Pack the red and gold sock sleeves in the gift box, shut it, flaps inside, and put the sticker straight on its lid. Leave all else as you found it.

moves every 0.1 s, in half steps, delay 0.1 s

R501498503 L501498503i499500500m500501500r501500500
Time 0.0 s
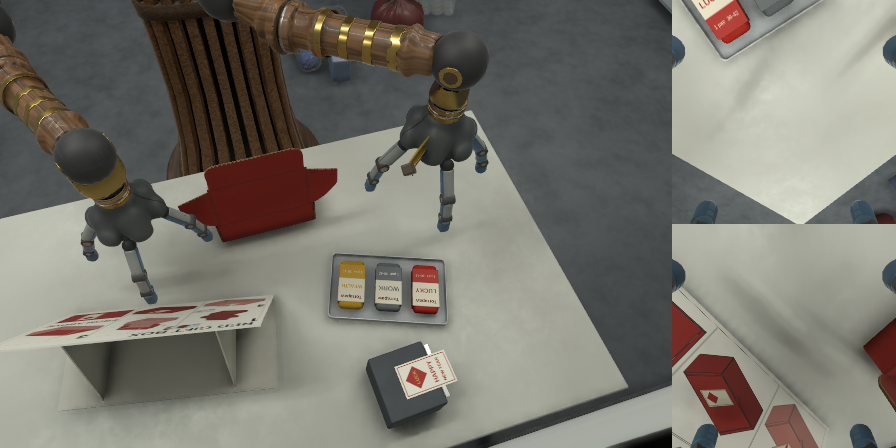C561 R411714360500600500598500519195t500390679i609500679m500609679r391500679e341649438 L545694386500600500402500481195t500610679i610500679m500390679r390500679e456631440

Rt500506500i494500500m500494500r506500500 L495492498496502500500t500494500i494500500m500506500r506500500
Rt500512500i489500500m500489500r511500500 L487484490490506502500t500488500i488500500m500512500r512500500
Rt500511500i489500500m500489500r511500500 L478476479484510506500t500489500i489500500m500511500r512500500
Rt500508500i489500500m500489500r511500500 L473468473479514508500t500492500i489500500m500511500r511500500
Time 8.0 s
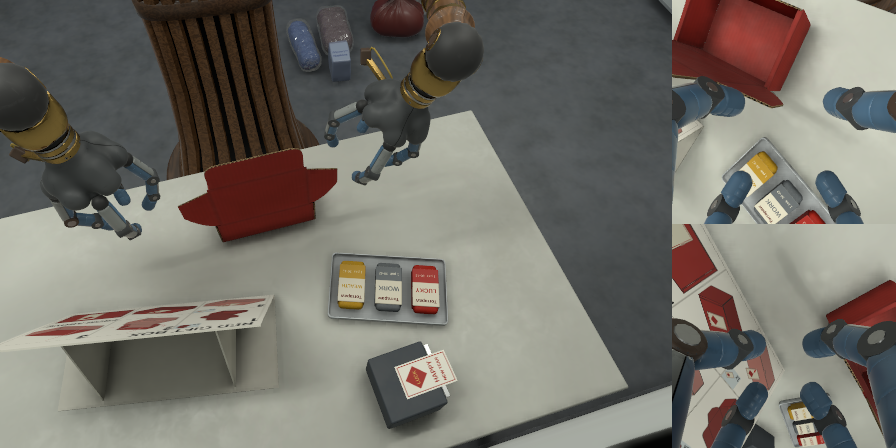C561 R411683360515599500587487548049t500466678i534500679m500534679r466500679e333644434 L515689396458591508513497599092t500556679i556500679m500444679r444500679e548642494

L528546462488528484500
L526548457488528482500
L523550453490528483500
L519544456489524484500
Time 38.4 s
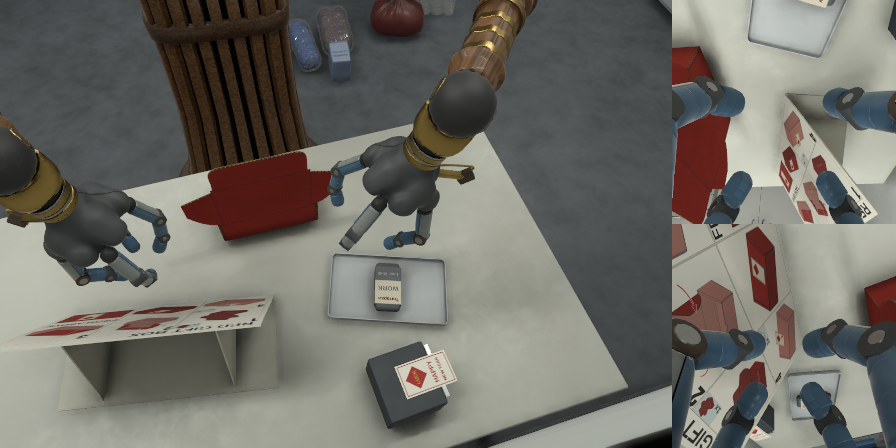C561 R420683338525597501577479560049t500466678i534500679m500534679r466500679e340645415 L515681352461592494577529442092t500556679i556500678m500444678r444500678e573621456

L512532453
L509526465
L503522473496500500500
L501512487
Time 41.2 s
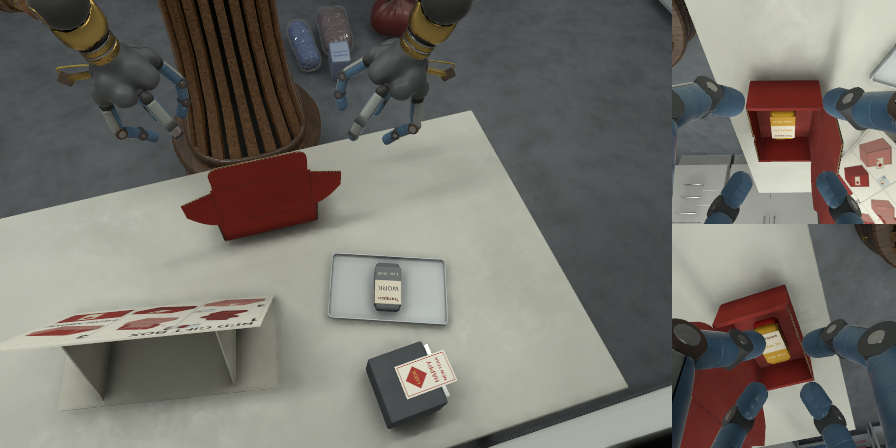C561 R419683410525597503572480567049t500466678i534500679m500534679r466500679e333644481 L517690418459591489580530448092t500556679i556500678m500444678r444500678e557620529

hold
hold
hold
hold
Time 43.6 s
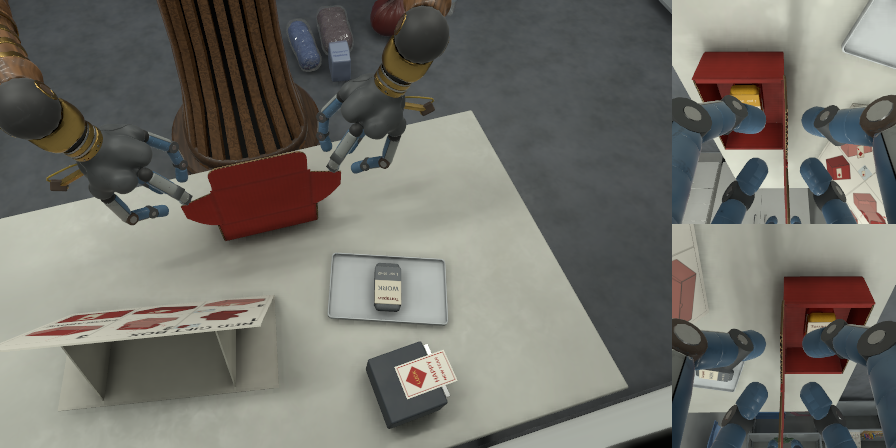C561 R425691375541591511544470585049t500466678i534500679m500534679r466500679e343627458 L505691397459591489580530448048t500534678i534500679m500466679r466500679e546615508

R505510504t500504500i496500500m500496500r504500500 L493510501t500496500i495500500m500505500r505500500
R510524507t500504500i496500500m500496500r504500500 L487524499t500496500i495500500m500505500e482498481
R518544508t500504500i496500500m500496500r504500500 L479542497t500496500i495500500m500505500r505500500e475504478
R525554509t500504500i496500500m500496500r504500500 L473554497t500496500i495500500m500505500r505500500
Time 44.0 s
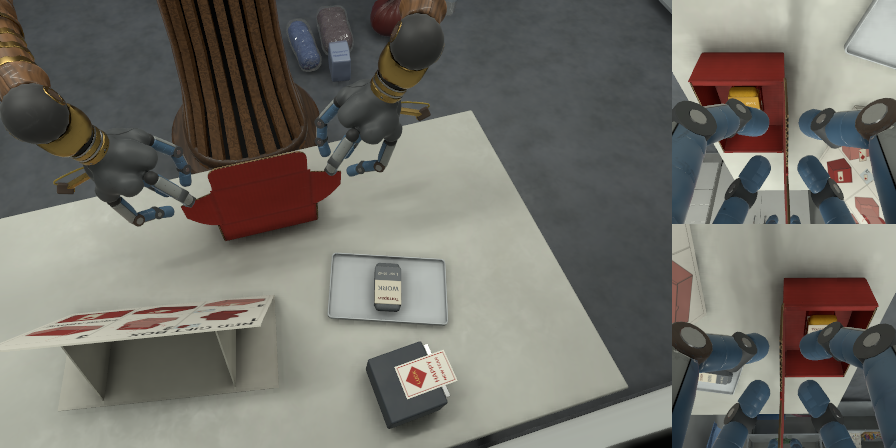C561 R427695376541591511544470585042t500470678i531500679m500531679r469500679e344627459 L503695396459591489580530448041t500530679i530500679m500470679r470500679e545615508

R522548510t500504500i495500500m500495500r505500500 L477548497t500496500i495500500m500505500r505500500
R515530506t500504500i495500500m500495500r505500500 L483532499t500496500i494500500m500505500r505500500
R504512506t500504500i495500500m500495500r505500500 L493512501t500496500i494500500m500506500r505500500
R500502504498500499500t500504500i495500500m500495500r505500500 L497500503t500496501i494500500m500506500r505500500
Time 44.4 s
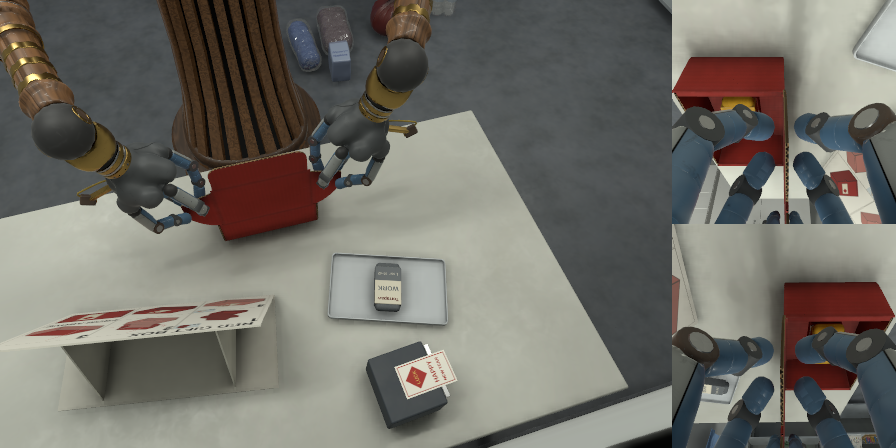C561 R431704377541591512544470585031t500475678i526500679m500526679r474500679e349629459 L499705395459591489580530448030t500525679i524500679m500476679r475500679e539619505

Rt500504500i495500500m500495500r505500500 L498496504t500496501i494500500m500506500r505500500
Rt500504500i495500500m500495500r505500500 Lt500495500i494500500m500506500r506500500
Rt500504500i495500500m500495500r505500500 Lt500494499i494500499m500506499r506500499
Rt500504500i495500500m500495500r505500500 Lt500494499i493500499m500506499r506500499
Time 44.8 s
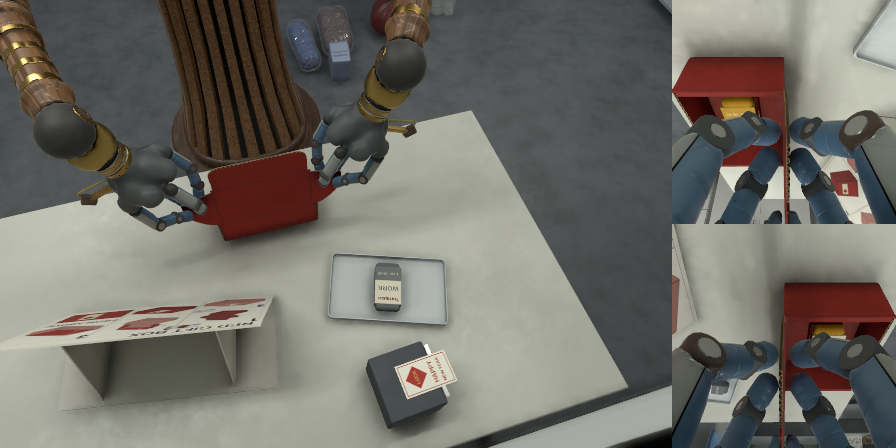C561 R431705377541591511544470585022t500479679i521500679m500521679r479500679e349629460 L499704395459591489580530448019t500520679i518500680m500482680r481500679e539619505

Rt500504501i494500500m500494500r506500500 Lt500495500i494500500m500506500r506500500
Rt500504501i494500500m500494500r506500500 Lt500496500i497500500m500505500r502500500
Rt500505500i494500500m500494500r506500500 Lt500499499i496500498m500503498r503500498
Rt500506499i498500499m500498499r501500499 Lt500496497i492500495m500507495r507499495
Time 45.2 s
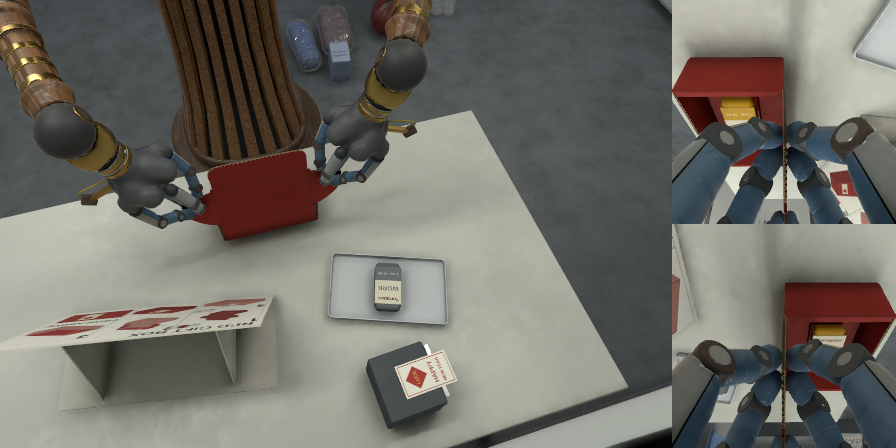C561 R431705377541591511544470585010t500485680i514500680m500514680r486500680e349629460 L499704395459591489580530448008t500515680i513500680m500487680r485500680e539619505

R498498504t500503498i495500497m500495497r505500497 L498500504t500493495i488500492m500511492r512499493
Rt500505496i491499494m500491494r510500494 L498498504i488500492m500511493
Rt500507495i487499492m500486492r514501492
Rt500508496i487499493
Rt500508496 Li489501494
hold
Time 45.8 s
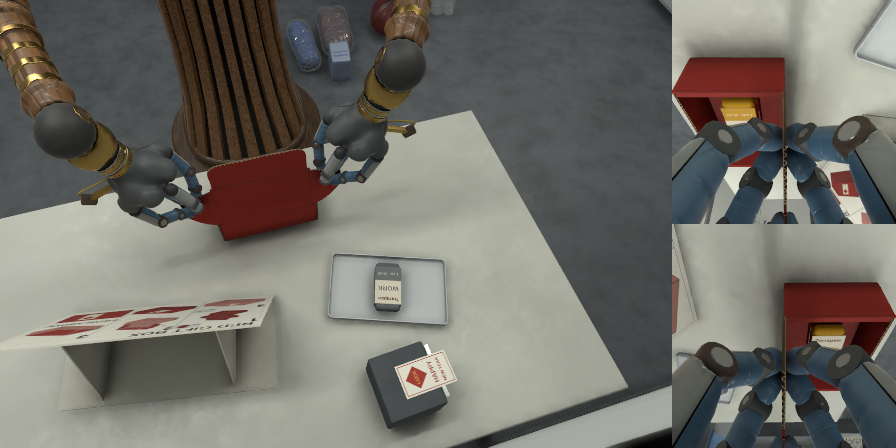C561 R431705377541591511544470585006t500487678i512500679m500512679r488499679e349629460 L499705395459591489580530448006t500514678i512500678m500488678r487501678e539619506

R498498504500502500500m499487493 L500498504500498500500
R499496506500508500500 L499498506500492500500
R498496510500514500500e491504505 L498498510500488500500
R497496512500518500500 L495496511500484500500
R496498514500522500500 L494498513500476500500
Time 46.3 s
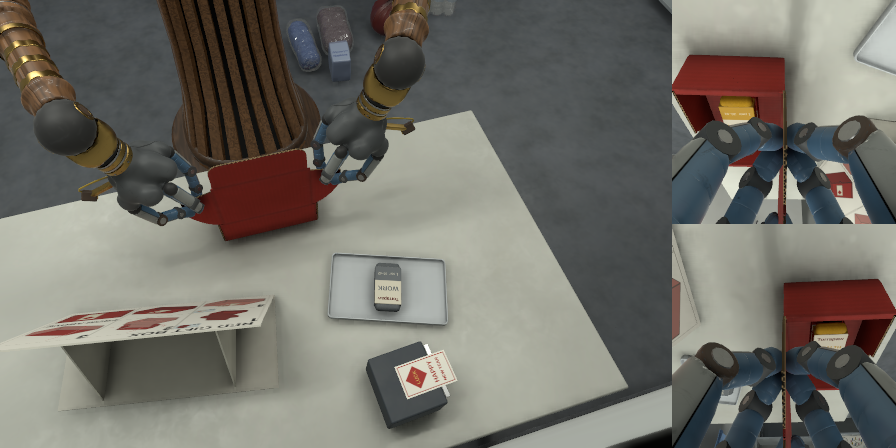C561 R431704377541591509548470582005t500487679i512500679m500512679r488499679e347631461 L499705396460591487583530452006t500514678i512500678m500488678r487501678e540620508

R497500516500528500500 L495498515500470500500
R499498517500534500500 L493498516500466500500
R501498518501536498500r511502494 L491498516500464500500e507520529
R503498519501536498500 L489498515500464500500m498510494r508498495e504518526
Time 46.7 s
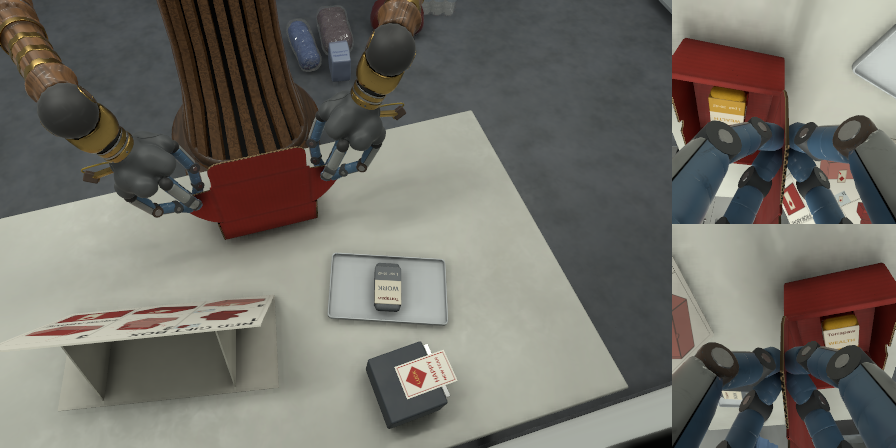C561 R431704380542591500565470570006t500487679i512500679m501512679r488500678e344637468 L498704398464591479591530472006t500514678i512500678m501488678r488501678e543625516

R503498519500538500500 L487500514500464500500
R505498518500538500500m496487493 L485498513500464500500
R507500518500536500500 L485498513499464502500
R507500518498536499500 L484500512499464502500
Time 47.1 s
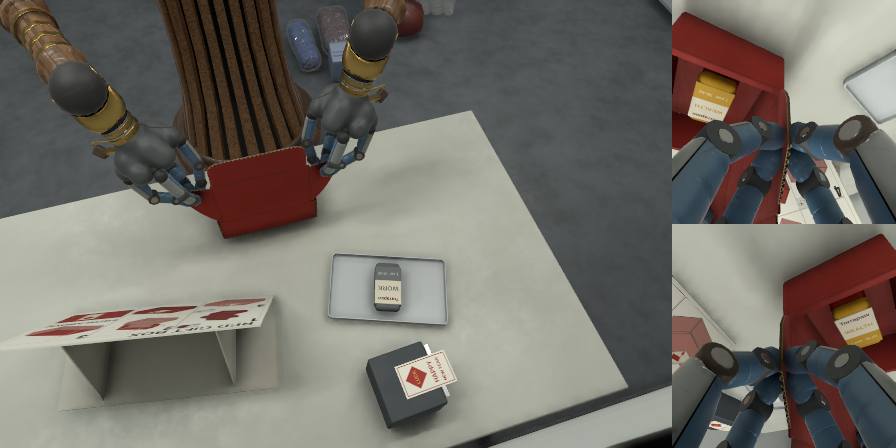C561 R431704382541591489580470552006t500487679i512500679m502512679r489500678e343645478 L496704400470591470595529495007t500515678i512501678m502488678r488500677e543630523

R509500519498536499500 L482500512500464500500
R510500517500536500500 L482500512498464499500
R510500517498536499500 L481500509498464499500
R512500518496536498500 L480502511498462499500m497509495r507499496
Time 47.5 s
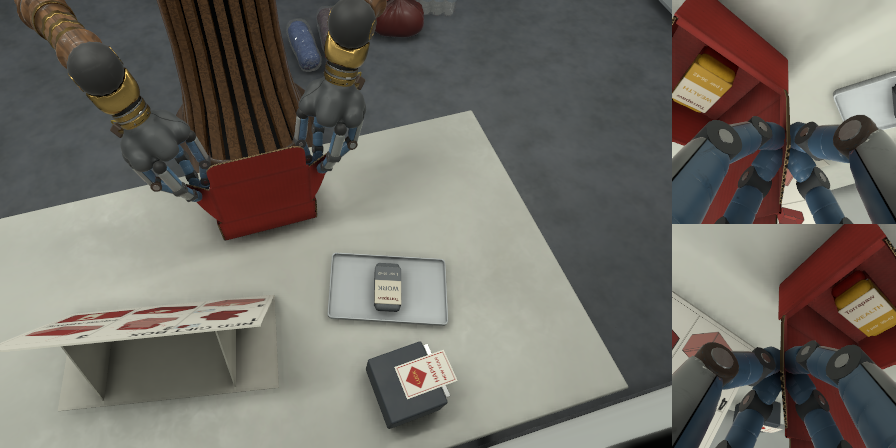C561 R432704386536591477592470525006t500487679i512500679m501512679r488499679e345651486 L494704402481590462592530524007t500515678i512501678m501488678r488501677e540637529

R511502520496536498500 L480500511496464500500
R513502521495536498500 L480502511494464499500e469528515
R513502521493536497500 L480504511492464499500
R513504521491536496500 L479504513490464498500
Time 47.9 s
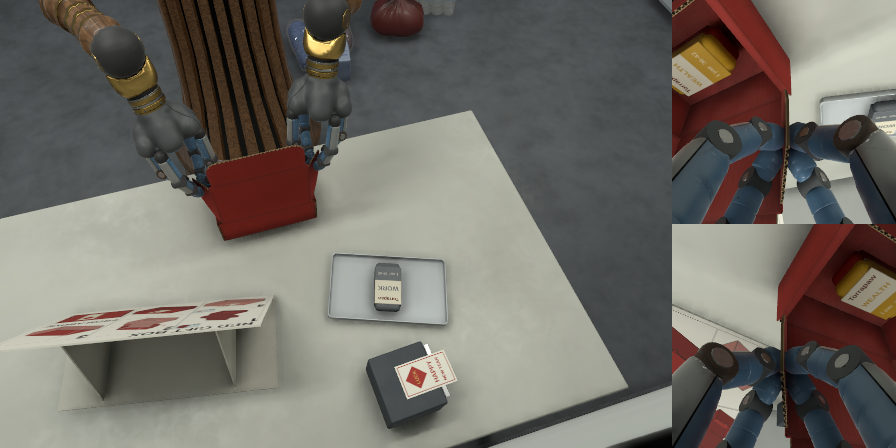C561 R434705389529589465595469499005t500487679i512500679m501512679r488499679e350657495 L490705404492589456582531548007t500514678i512501678m501488678r487501678e533644533

R512506523489534495500 L480506515487466499500
R511508525487534494500 L479508517486466498500
R511508525484532493500 L477510516483468499500
R508512526481530489500 L478514519478470499500
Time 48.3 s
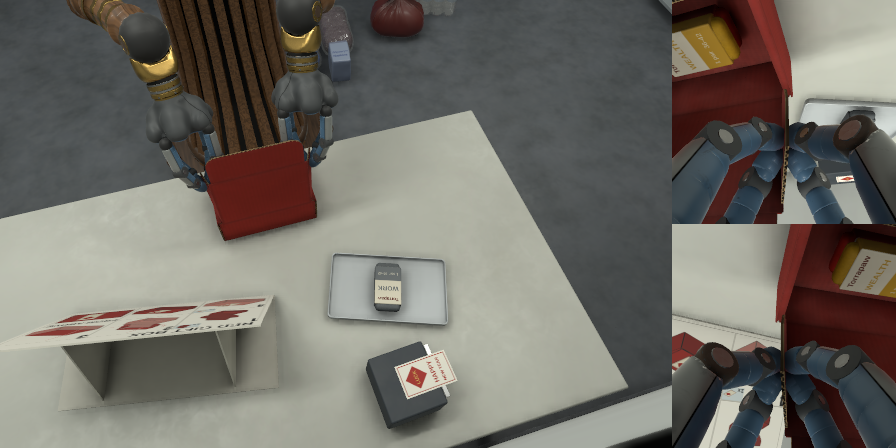C561 R436706392521585452590464477005t500487679i512500679m501512679r488499679e356662507 L487706406505585448567536565007t500514678i512501678m501488678r487501678e523652540

R508516527477528488500 L481518522475472498500
R504518530474520489500 L483520523474478495500e445534559
R500520529472512490500 L486522522472488494500e479518552
R499522526471506491500 L490524522470494493500e508506545
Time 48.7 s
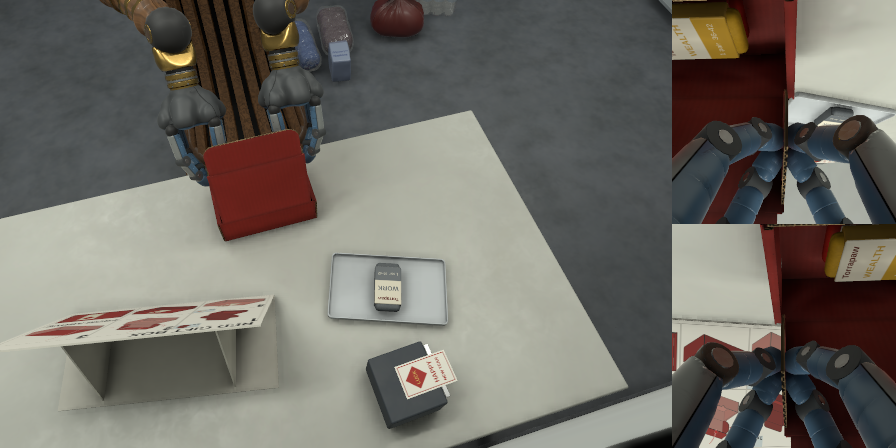C561 R437708396517577438582454466005t500487679i512500679m501512679r488499679e363667526 L484708409516577438554546570006t500514678i511500678m500488678r487501678e510661552

R498528525466502492500t501508495i488500493m496487492 L493530525469498491500e523500543
R495532526464500493500 L495534526465500489500e515502544
R492534527461500494500 L496538524465502489500t501493497m497510495e499506546
R493534525463498495500 L495538522468502488500
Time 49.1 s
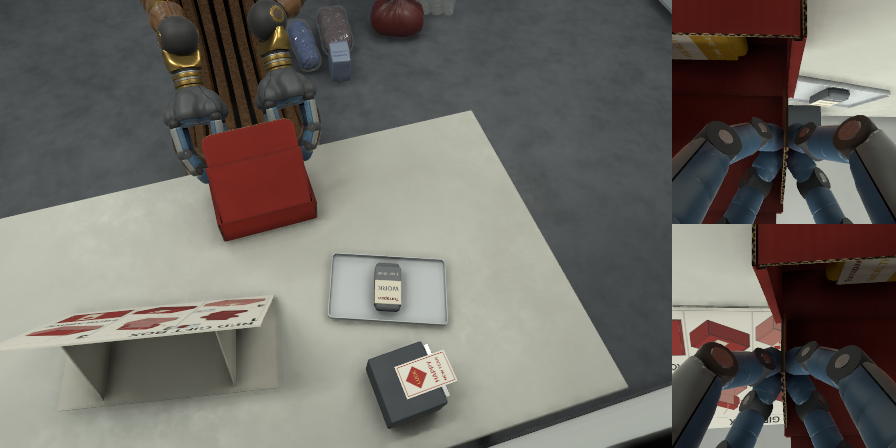C561 R436713401520557420576440476005t500487678i512500679m501512679r488500679e373668550 L482713414523556420555560558006t500514678i511500678m500488678r487500678e513662562

R496532520468498494500 L495534517472502490500
R495528515474498495500 L494530513475502491500
R499518513482498496500 L498522510484502493500
R500510509490500498500 L497514507491502496500
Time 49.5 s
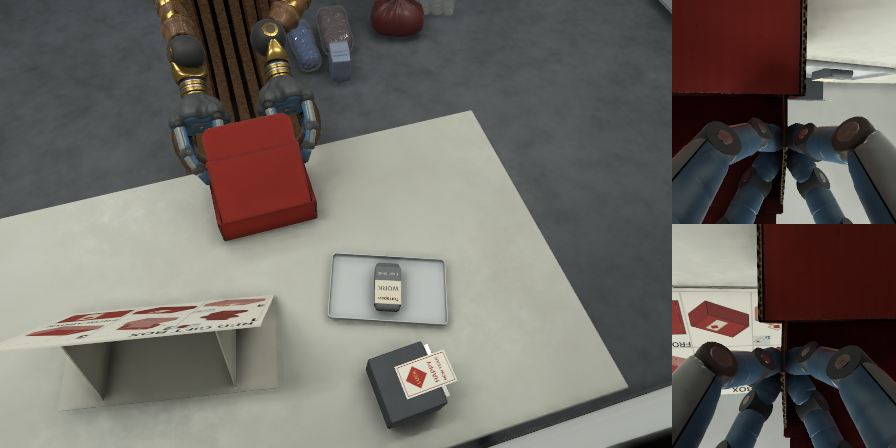C561 R435719404523536410574433493005t500487678i512500679m500512679r488500679e382665561 L482719417525535410560567543006t500513678i511499678m500487678r487500678e511663568

R499504506495500498500 L498508505t501494496m498511493r508498496
hold
hold
Rt501508496r511504494
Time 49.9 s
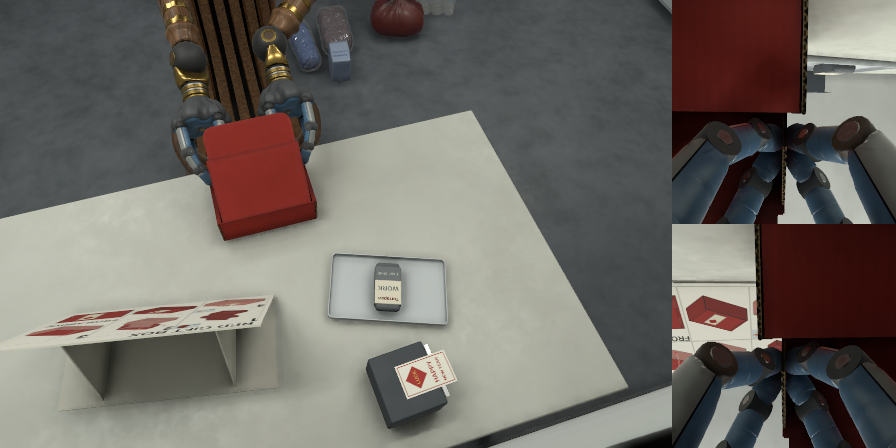C561 R435721405524531408573432496005t500487678i512500679m500512679r488499679e387664563 L481720418525531408561568540006t500513678i511499678m500488678r487500678e510663569

Lt501495498i492501496m498509496r506498497
Lt500498499i497500499m499503499r502499499
L499500502t500501500i501500500m500499500r499500500
Lr499500500
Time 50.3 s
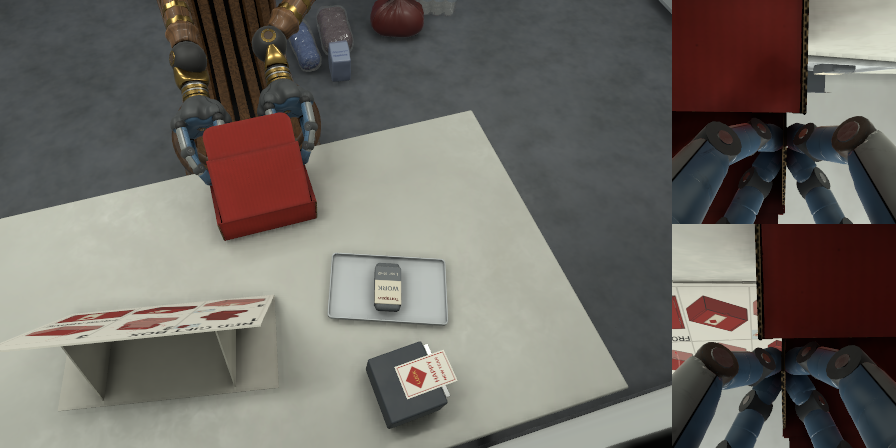C561 R435721405524531408573432496005t500487679i512500679m500512679r488499679e387664563 L481720418525531408561568540007t500513678i512499679m500487679r487500678e510663569

L499500502t500502499i502500499m500498499r498500499
L499498502t500502500r498500500
L498496504t500502500i502501500
L497494512498500499500
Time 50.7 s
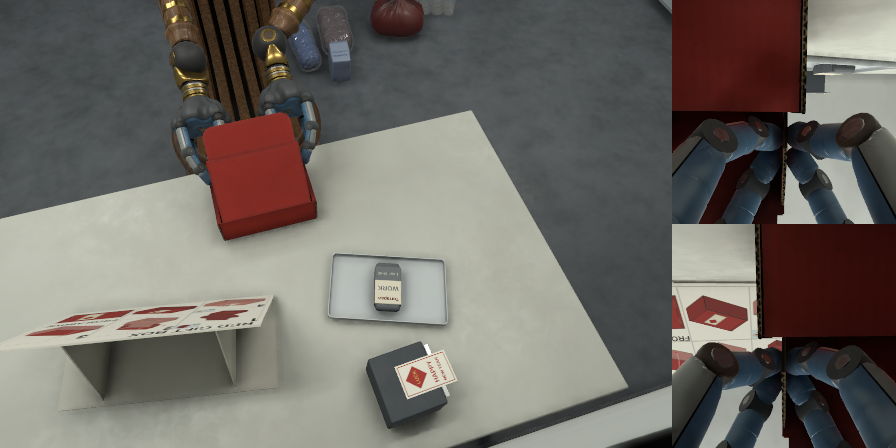C561 R435721405524531408573432496005t500487679i512501679m500512679r488500679e387664563 L481720418525531408561568540011t500516678i514499678m500485678r485501678e510663569

R499500502 L495492522i501500500
Rt501507496i488498494 L492488534
L488482543502500501500e524492519
L480474555508500501500t500499500i502500500m500499500
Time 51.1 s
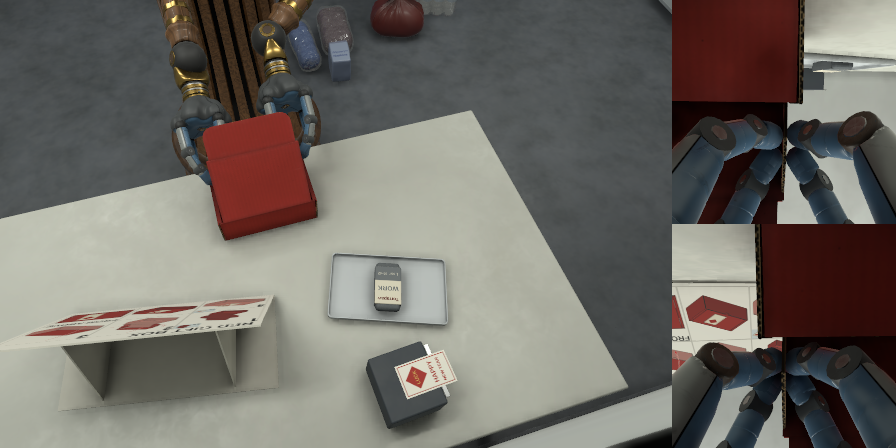C561 R435721405524531408573432496005t500488678i512501679m500512679r488500679e387663563 L480718422525531408562568540013t500517678i515499678m500485678r484501678e514662570

L475464561514498504500m500498500r499500500
L472448553522498505500t500501501i503501501m500498501
L468434538532500508500r498499501
L465430520535500509500m500499501
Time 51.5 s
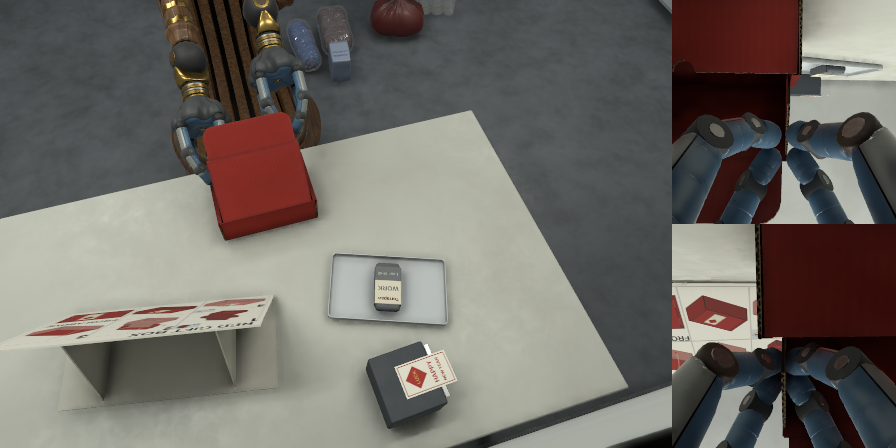C561 R435721405524531408573432496005t500488678i512501679m500512679r488500679e387663563 L476711434524541412559566547014t500517678i517500678m500483678r483501678e522659575

L462430501535500509500e461516480
L458436486534500508500
L456446476532500508500
L464462477524500506500
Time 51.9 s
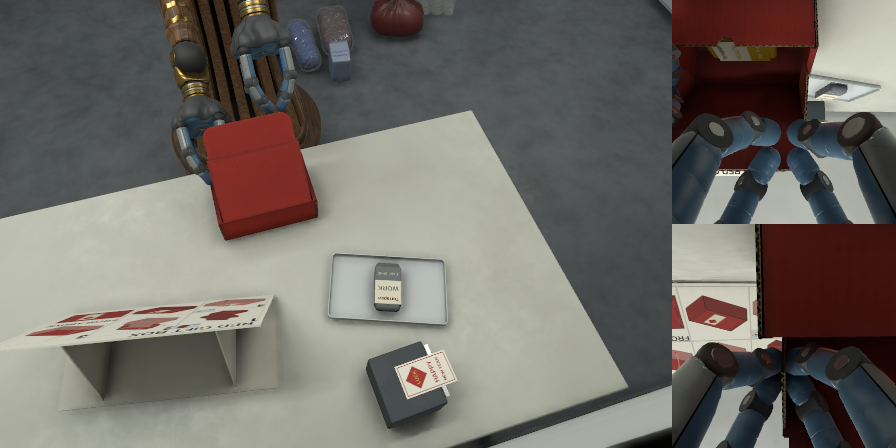C561 R435721405524531408573432496005t500488678i512501679m500512679r488500679e387663563 L468697436520564426555555562016t500518679i518500679m500482679r482500679e516661571

L476480485515500505500e430516475
L484486486510500502500e438512481
L486488487510498502500e424512488
L485486485510498502500e399512495
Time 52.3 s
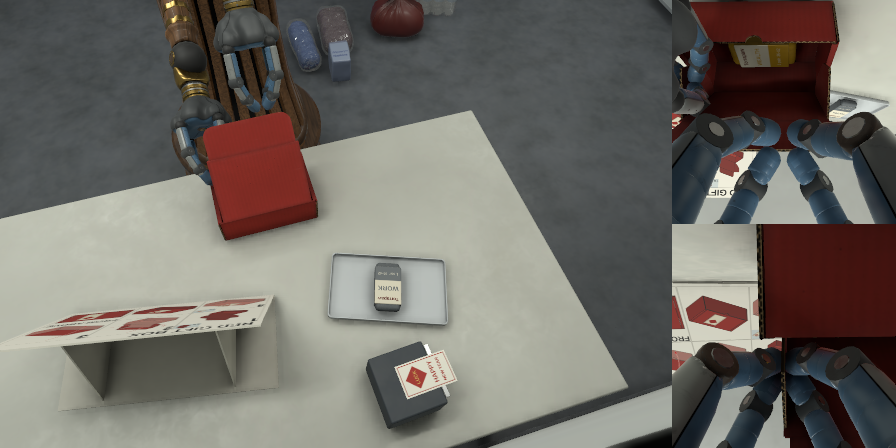C561 R435721405524531408573432496005t500488678i512501679m500513679r488500679e387663563 L462692432517575436554548570016t500518679i518500679m500482679r482500679e498666565

L484486486510500502500e376510499
L484492491510500502500e360504506
Ri488497493m496487492r511505493 L486498492508500501500e356494504
L490494487506498501500e361482493
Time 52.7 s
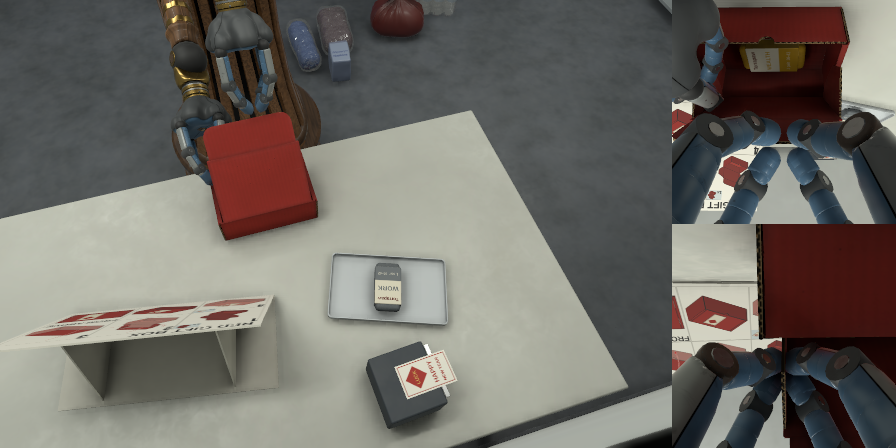C561 R435721405524531408573432496005t500488678i512501679m500513679r488500679e387663563 L459690429515580443553543574016t500518679i518500679m500482679r482500679e472668565

L488494488506498501500
L491492485506498501500
L491492485508500501500
L489492486508500501500
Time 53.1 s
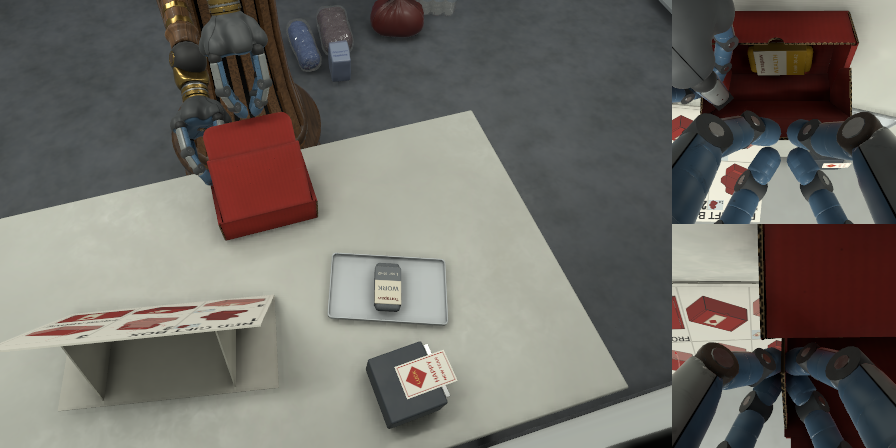C561 R435721405524531408573432496006t500488678i511501679m500513679r488500679e387663563 L457690427514584447552539576016t500518679i518500679m500482679r482500679e449664562

L489494486508498501500
L485496476512498503500
L480498461518500504500
L477498453522500505500
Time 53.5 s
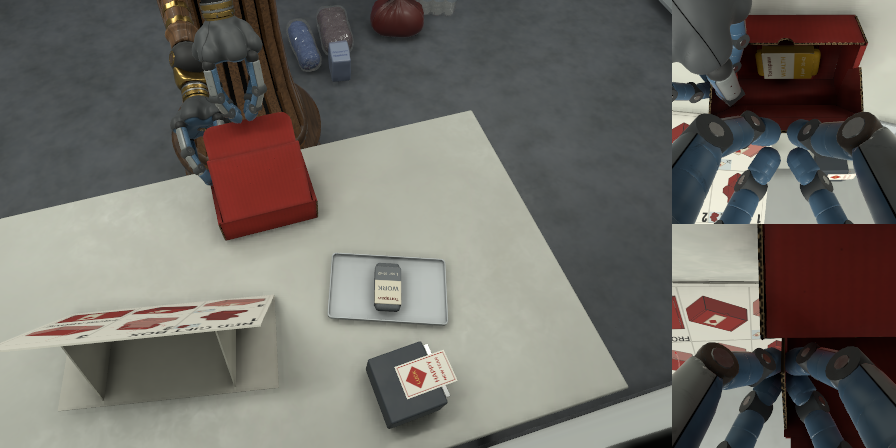C561 R435721405524531408573432496006t500488678i511501679m500513679r488500679e387663563 L454689422513588455551533580016t500518679i518500679m500482679r482500679e435658553

L481502459517500505500
L488504468512500503500t500501500
L493506475510500502500
L495502476509500504500e474460449
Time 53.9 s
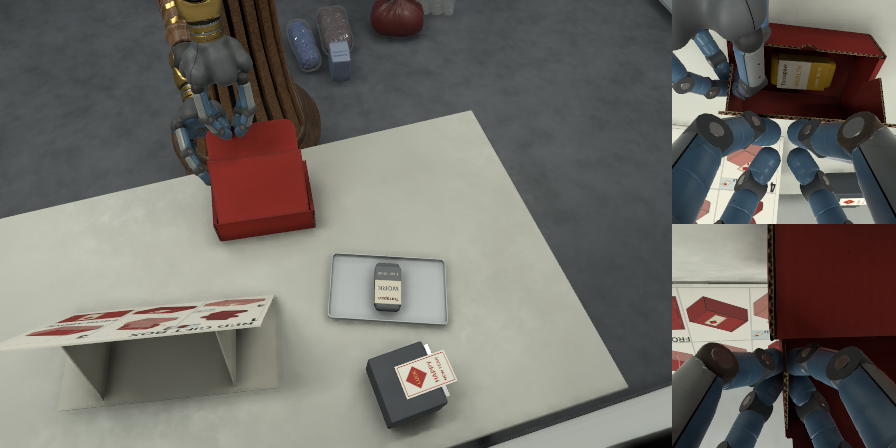C561 R435721405524531408573432496005t500488678i512501679m500513679r488500678e387663563 L450690413509594468550523583016t500518679i518500679m500482679r482500679e424647536

L497504477509498504500e446436445
L493508477508500501500e431418448
L487514481506500501500e433414453
L488520488e447428466
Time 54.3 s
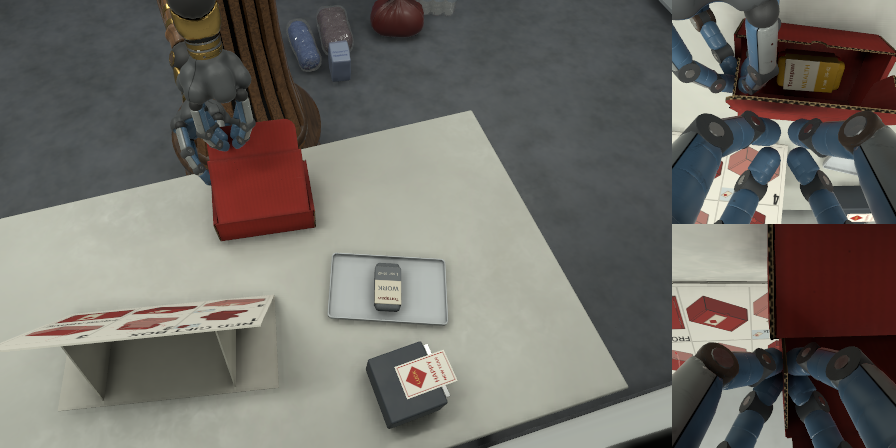C561 R435721405524531408573432496005t500488678i512501679m500513679r488500679e387663564 L449692407507597475549518585017t500519679i518500679m500482679r482500679e414634524

L492520503e478472490
L497514512e501506507
L502508510
L502502505500500500500
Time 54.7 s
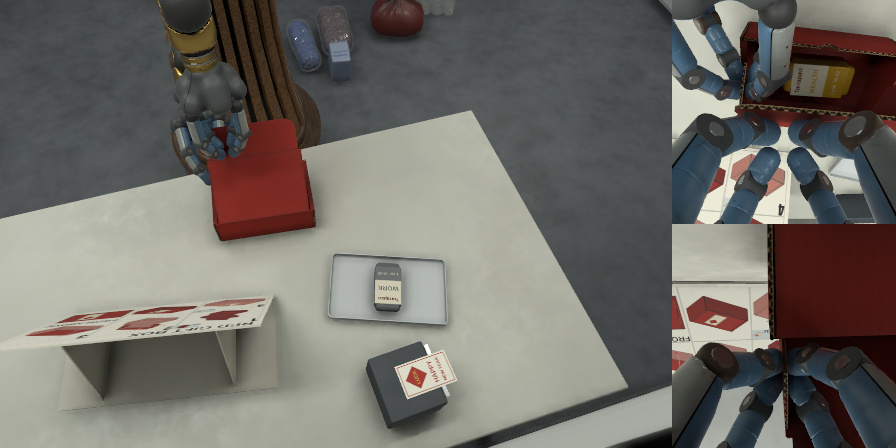C561 R435721405524531408573432496005t500488678i512501679m500513679r488501678e387663564 L446696406507597477549517585017t500518678i518500679m500482679r482500679e408626522

L501500503
Lt500501501
hold
hold
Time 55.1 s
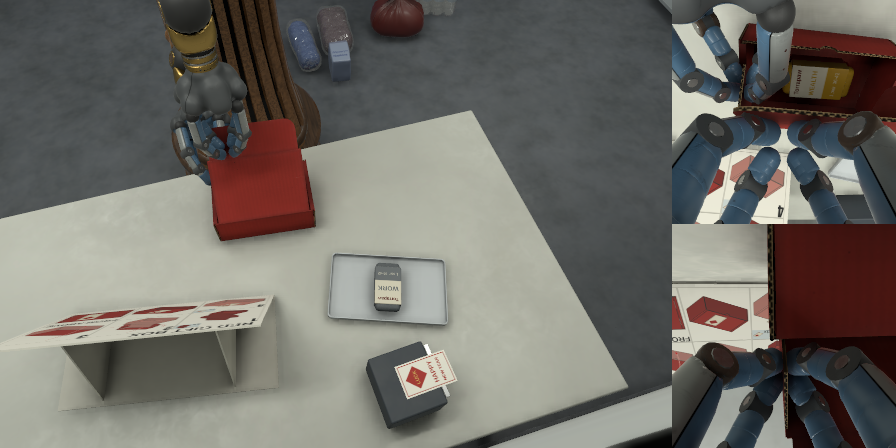C561 R435721405524531408573432496005t500488678i512501679m500513679r488500678e387663564 L446696406507597477549517585016t500518678i518500679m500482679r482500679e408626522

Lt500501501
hold
Re493502495
Lt500502501
Re492504494
Rm495486492r511505495
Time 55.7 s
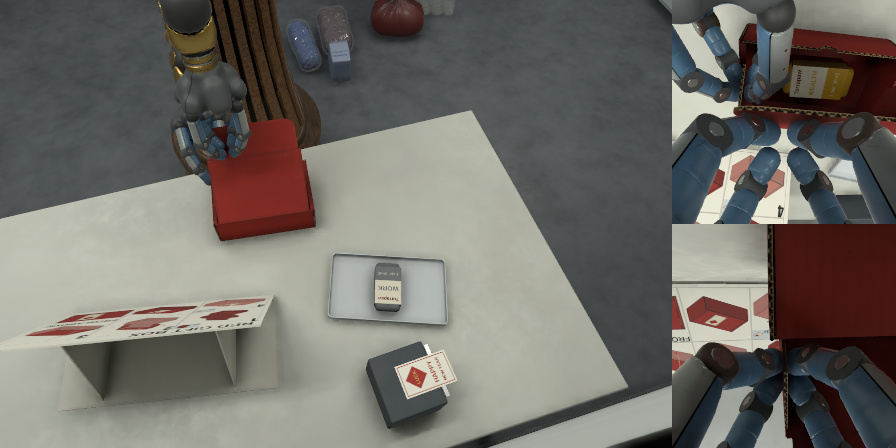C561 R435721405524531408573432496005t500488678i512501679m500513679r488500678e387663563 L446696406507597477549517585016t500518679i518500679m500482679r482500679e408626522

Re488504492
Lt500502501
Re486504492
Lt500502501
